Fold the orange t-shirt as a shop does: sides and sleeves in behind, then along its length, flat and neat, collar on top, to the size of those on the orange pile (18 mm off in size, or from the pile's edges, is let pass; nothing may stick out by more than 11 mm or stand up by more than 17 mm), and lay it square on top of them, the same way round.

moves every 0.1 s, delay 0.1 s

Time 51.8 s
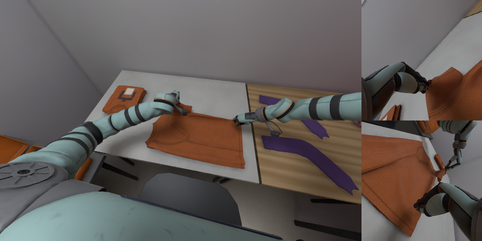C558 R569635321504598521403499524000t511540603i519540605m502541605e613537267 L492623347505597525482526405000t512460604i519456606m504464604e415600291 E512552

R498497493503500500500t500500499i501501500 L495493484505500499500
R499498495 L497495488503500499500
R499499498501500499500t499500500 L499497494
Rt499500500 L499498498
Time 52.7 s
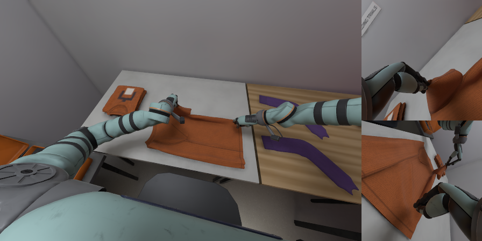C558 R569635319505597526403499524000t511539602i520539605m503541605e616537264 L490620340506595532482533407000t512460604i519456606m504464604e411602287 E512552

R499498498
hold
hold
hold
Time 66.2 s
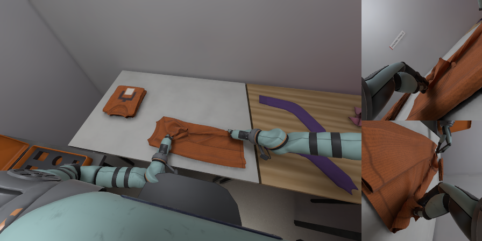C558 R563642313511582556402500519000t512529605i518541605m503542606e624554254 L484641305512575565485567427000t512459604i519456606m504464604e401613257 E512552

L499499497
hold
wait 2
R500499498t504529486i498483491m501491494 L500499498t504478488i497519491m500505497
R501499497t502511495i500499498m501505498 Lt502495496i498505496m500493500
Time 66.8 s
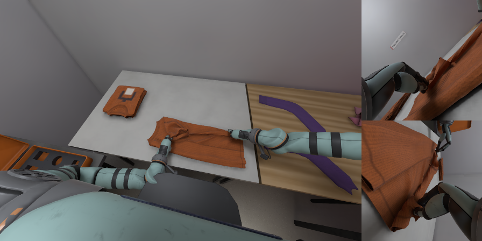C558 R564642313511582556402500519000t512529605i518541605m503542606e624554254 L484642304513574566486567427000t512459604i519456606m504464604e401614256 E512552

R501499496t501490499i500519501m500522501 L499498498t501514501i499489500m499483502
R501500496t501481500i500523500m502523500 L499497498t500522501i498484500m500479502
R501500496t500477500i499521499m502518499 Lt501526502i499483500m499482503
R502499495t500487500i500513499m501509498 L499498498t500518500i499490499m500487501
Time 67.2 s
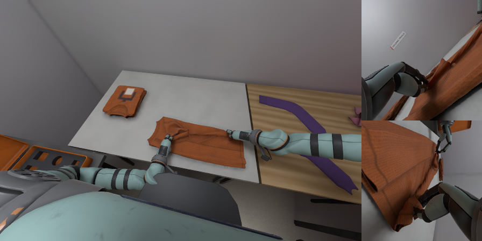C558 R564642312511582556402500519021t513523604i518556606m502559607e625555253 L484641303513574566486567427005t513467604i518448606m504452604e401614256 E512552

R502499495i500505500 L499497498t500506500i500497499
R502499495m500501500 L500497498
R502499495 L500497498
R502499495t500501501 L499497498t500499500
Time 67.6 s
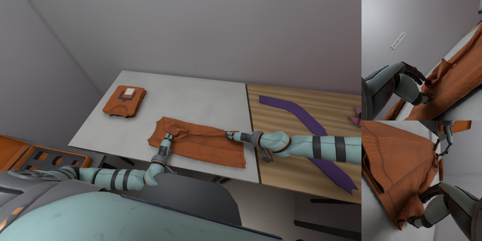C558 R565643310511582556402500519045t513510604i518568605m503568605e626555251 L484641303513574566486567427032t513483604i518439605m504439605e401614256 E512552

R502498496t500501500 L499496499499500501500
R502497496 L498494499498500501500
R501496495499500500500 L498492499497500500500
R501494495498500500500 L499491499496500501500
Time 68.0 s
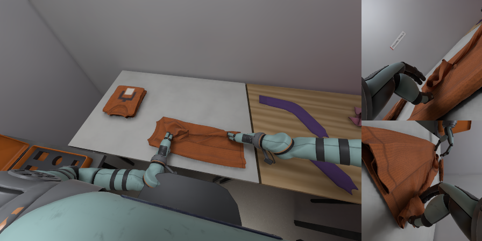C558 R566642308511582556402500519043t513511604i518568606m504568605e627555249 L484639302512575565485566426031t513482605i518439605m504439605e400613256 E512552

R501491496496500501500 L498490502494500501500
R501488497494500501500 L498489504492500501500
R501485498491500501500 L498488506491500502500
R501483498489500502500 L498488507491500502500e501498509
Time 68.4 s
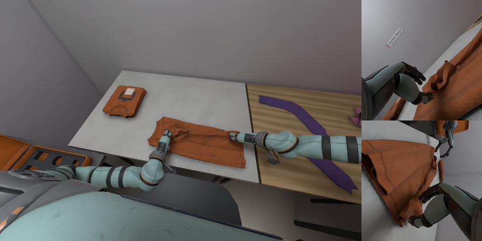C558 R567639307510585552402500519043t513511604i518568606m504568605e627549250 L483636303511581557485559420031t513482604i518439605m504439605e400613256 E512552

R501483498489500502500 L498489507492500501500
R502484499489500502500 L498491506494500501500
R502487500490500502500 L499492504496500501500
R501490500492500501500 L500494502497500501500
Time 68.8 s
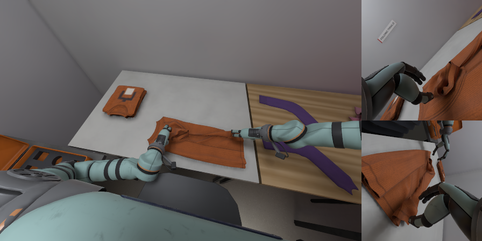C558 R568633305507593537402500519043t513511604i518568606m504568605e623537254 L483632306509588547483548414031t513482604i518439605m504439605e400612259 E512552

R500493500
R499497500499500500500 L499498500
R499499499
hold
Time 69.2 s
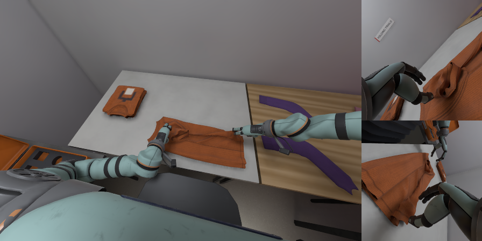C558 R568631306506595531402500519043t513511604i518568606m504568605e621532256 L483631307508589545483545413031t513482604i518439605m504439605e401612260 E512552

R500498499 Lt500503500i500497500m500497500
L500499501499502501500t500505500i500495500m500495500
L501498503498505502500
L501498505497508503500i500498500
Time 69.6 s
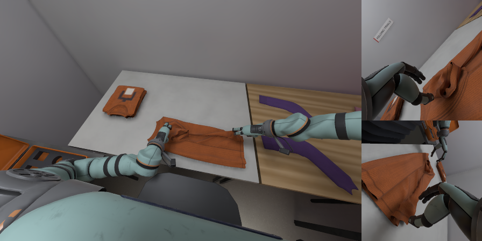C558 R568631306506595530402500519043t513511604i518568606m504568605e621532256 L483631308508590543480544413037t513485605i518435605m504436605e400611261 E512552

L501499507495510504500
L502499509494511505500
L503498510494513505500e492477528
L503498510494514505500e492474530
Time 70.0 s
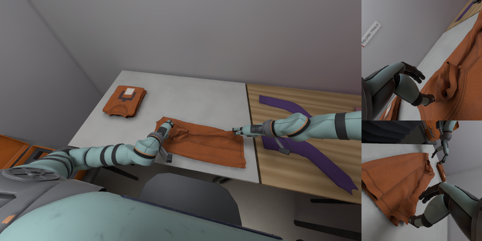C558 R568631306506595530402500519043t513511604i518568606m504568605e621532256 L484631311508593535464536414040t513487604i518434605m504434605e397606268 E512552

L504499509493513505500e495475527
L504499509493513505500
L504498509494513505500
L504498509494513506500
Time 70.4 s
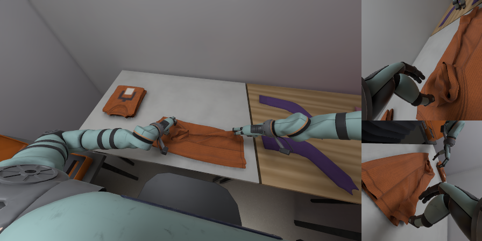C558 R568630305506595530402500519043t513511604i518568606m504568605e621532256 L486631315507597524444524421040t513487604i518434605m504434605e395595280 E512552

L504499509493513506500
L505499509493514504500
L505500509494514503500
L505502510494514503500
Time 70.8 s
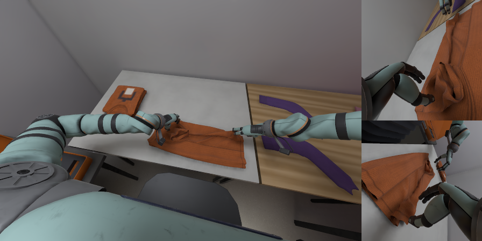C558 R568630305506595530402500519043t513511604i518568606m504568605e621532256 L488631319503599514427512432040t513487604i518434605m504434605e395585289 E512552

L505503510494514503500
L506505509494515502500
L506508508495514501500
L506511505496512501500
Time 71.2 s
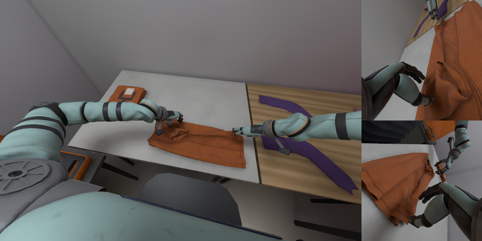C558 R568630305506595530402500519043t513511604i518568606m504568605e621532256 L490634323501600505414503449040t513487604i518434605m504434605e398577295 E512552

L505513502497509501500
L503515498498505501500
L501516495
L500510493
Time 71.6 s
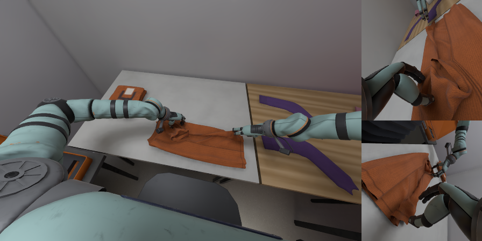C558 R568630305506595530402500519043t513511604i518568606m504568605e621532255 L492641324500600500409500459040t513487604i518434605m504434605e401577298 E512552

L501502493
L502499491
L502499489
L502499489
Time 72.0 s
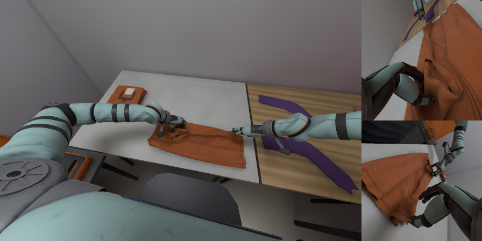C558 R568630305506595530402500519043t513511604i518568606m504568605e621532255 L493643320500600500409500459040t513487604i518434605m504434605e402579297 E512552

L502499489
L502499488
L502499488
L502499488
